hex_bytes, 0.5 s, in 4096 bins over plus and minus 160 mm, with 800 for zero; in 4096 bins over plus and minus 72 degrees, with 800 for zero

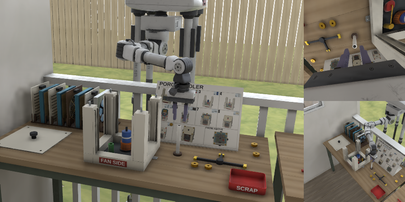R 135 484 1383, 0 100 0, -96 0 27, 33. Base. Camera 658, 1 29 96, 100 -3 0

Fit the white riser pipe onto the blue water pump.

7FA815A56800800800B45800800800
